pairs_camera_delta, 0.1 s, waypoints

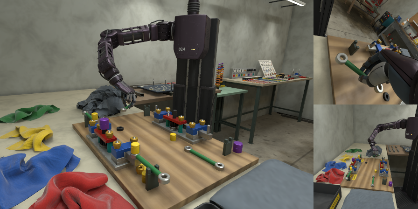R -134 5 919, -4 97 25, 98 9 -20, 7, tips 12 29 104, 20 49 105, 5 49 105, -8 33 49, -18 33 44. Base. Camera 319, 3 -97 -25

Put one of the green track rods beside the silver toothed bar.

position x=+59 y=-25 z=+8 rotation rx=+1.1 ry=-27.0 rz=-7.3 grip=-7 thumb thumb_x=+2 thumb_y=+12 thumb_z=-4 index index_x=-1 index_y=-5 index_z=-1 middle middle_x=+0 middle_y=-5 middle_z=-2 ring ring_x=+0 ring_y=+0 ring_z=+0 little little_x=+0 little_y=+0 little_z=+1 | base forward=+0 left=-1 turn_left=+0.0
